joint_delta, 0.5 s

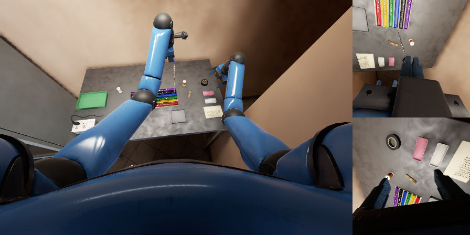R joints 13 38 71 15 -94 -128, 696 -292 200, 29 21 -93, -82 -45 -35, 94. L joints -18 55 69 1 -106 113, 718 7 359, 29 -10 -95, 96 9 28, 5. Torso joints 792. Camera 93 -2 847, 45 -2 -89, -4 -100 0

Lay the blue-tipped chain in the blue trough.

L511487514504499490501
